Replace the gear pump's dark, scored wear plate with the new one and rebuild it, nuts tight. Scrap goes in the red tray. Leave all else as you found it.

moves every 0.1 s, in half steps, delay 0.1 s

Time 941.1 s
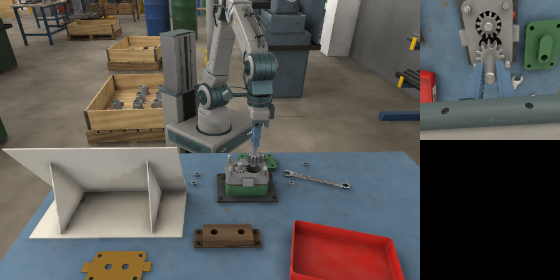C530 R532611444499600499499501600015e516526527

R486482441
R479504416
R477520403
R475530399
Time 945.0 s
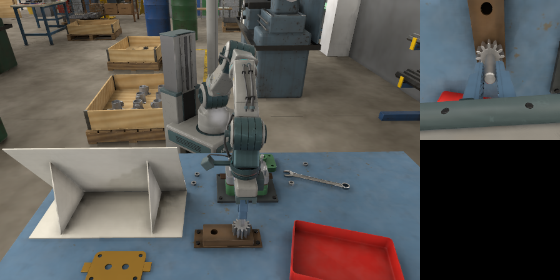C530 R517635392499600500499500600031e521559479

hold
hold
hold
R500472500
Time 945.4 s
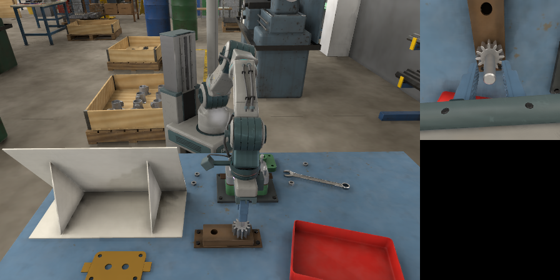C530 R517635392499600500499500600031e521559479

R501444501
R500430506
R502436515
R502452545
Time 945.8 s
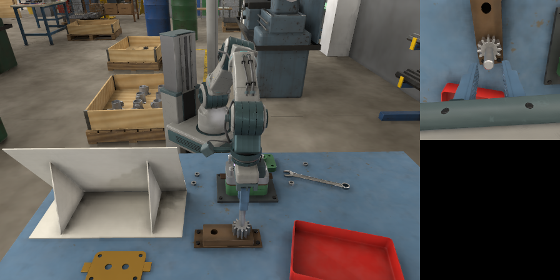C530 R518621394499600500499500600031e520556482

R505468578
R505486602
R506500610
R506510613
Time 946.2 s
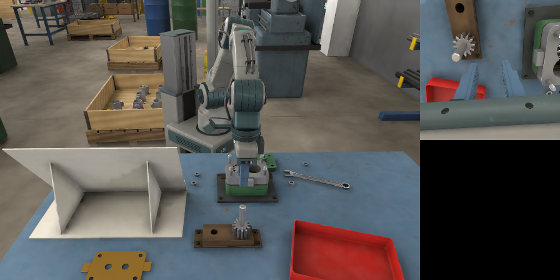C530 R519619415499600499499501600031e521541499

R507514614
R506518613
R506520607
R503518589
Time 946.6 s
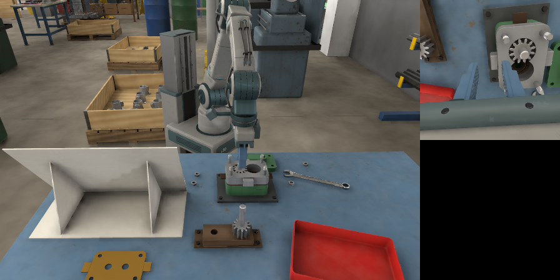C530 R521623438499600499499501600031e518530517

R503516565
R502510534
R502502513
hold
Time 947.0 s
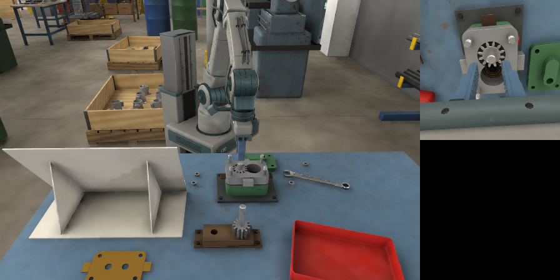C530 R521625444499600499499501600031e516527524

hold
R500518500
R501534501
R501544501
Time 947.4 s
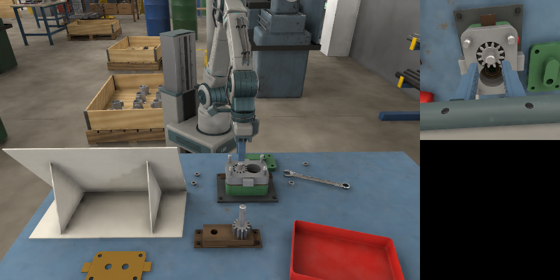C530 R521628444499600500499500600031e517528522

R501542501
R500534500
R500524500
R499512501
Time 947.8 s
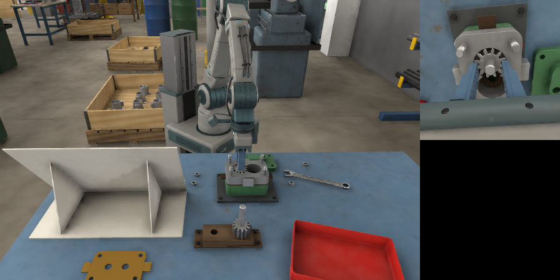C530 R521635445499600500499500600031e519529519

R500504500
hold
R500500500500500500468
R500500500
hold
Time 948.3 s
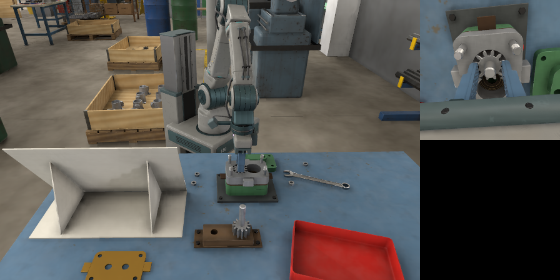C530 R521636445499600500499500600015e519529519

hold
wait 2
R500478500
R500454500
R500438500
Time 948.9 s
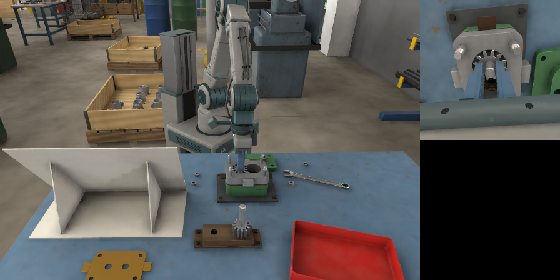C530 R521633444499600500499500600015e518528521

R500434500
R501432499
R500434494
R490444475
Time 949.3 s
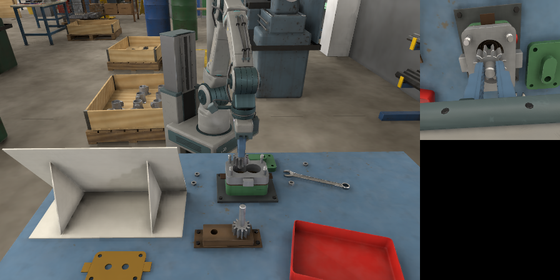C530 R521620444499600500499500600015e515526526

R480456450
R471476425
R463494410e507530423
R461512403
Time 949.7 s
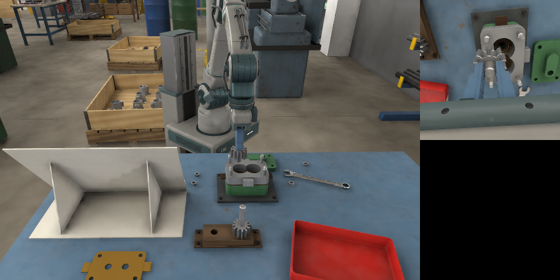C530 R517612433499600500499500600015e517530515

R460520404
R462528404
R463534407
R463542410
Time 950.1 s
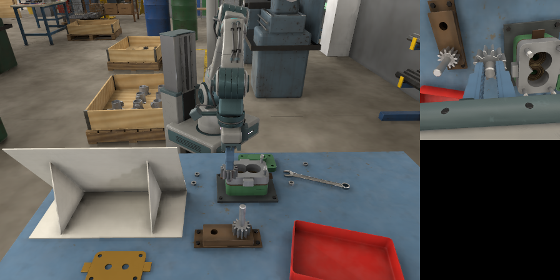C530 R508617413499600500499500600015e517541496

R464546414
R469554421
R474562433
R484558458
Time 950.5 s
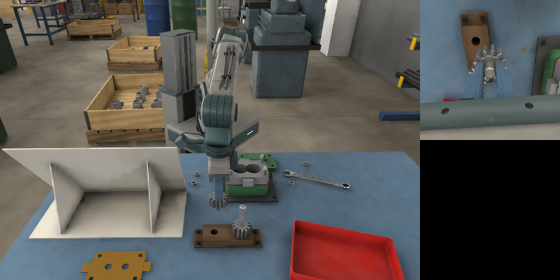C530 R501628396499600501499499600015e514556480

R492548482
R500526497
hold
hold
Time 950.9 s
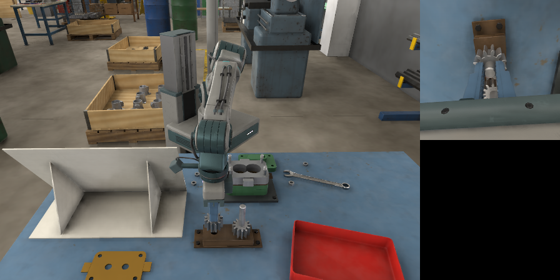C530 R499636392499600500499500600015e513559477

hold
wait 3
R500502500499500501500
R500508500
R500512500
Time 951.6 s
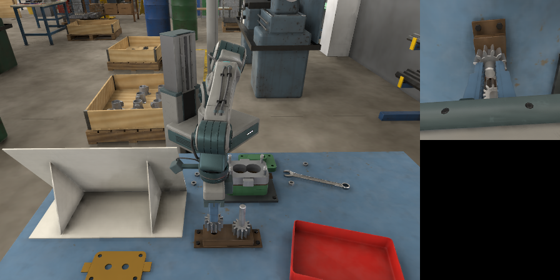C530 R499637392499600499499501600015e514559478

R500512500
R500508500
hold
hold
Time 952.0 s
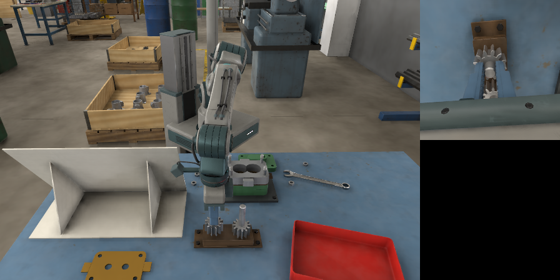C530 R499640392499600500499500600015e514560477

hold
R500508500
R500520500
R500518500
hold
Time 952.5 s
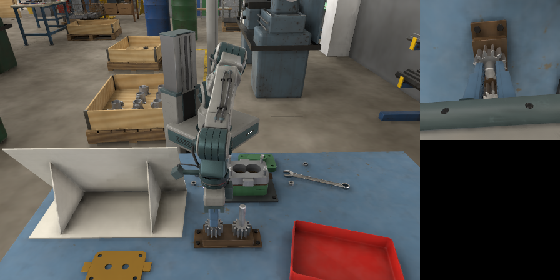C530 R499642392499600499499501600015e514561476

hold
R500502500500500500517
hold
hold
